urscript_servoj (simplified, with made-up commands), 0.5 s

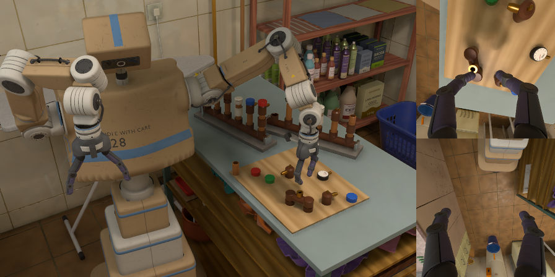R joints 149 4 -120 78 -84 59 61, 383 -144 1116, 0 0 -100, 0 100 0, 126, tips 0 -74 146, 0 74 147. L joints -23 129 6 105 -57 27 62, 336 504 911, 0 1 -100, -47 88 1, 37, tips 0 27 146, 0 -27 146. Torso joints 427. Base. Camera 1363 -180 1826, -80 28 -53, 35 94 -4
right: servoj([2.5955, 0.0616, -2.0971, 1.3551, -1.4679, 1.0349, 1.0692])
right: rq_move(0)
right: set_thumb([0.000, -0.074, 0.146])
right: set_index([0.000, 0.074, 0.147])
left: servoj([-0.4041, 2.2575, 0.1037, 1.8302, -0.9873, 0.4675, 1.0867])
left: rq_move(179)
left: set_thumb([0.000, 0.027, 0.146])
left: set_index([0.000, -0.027, 0.146])
set_torso([0.427])
set_base([0.000, 0.000, 0.0000])

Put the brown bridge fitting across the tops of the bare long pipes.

right: servoj([2.5965, 0.0619, -2.0954, 1.3564, -1.4687, 1.0358, 1.0700])
left: servoj([-0.5434, 2.2821, 0.1924, 1.8344, -0.9174, 0.4258, 1.1701])
left: set_thumb([0.000, 0.028, 0.146])
set_base([0.000, 0.000, -0.0003])
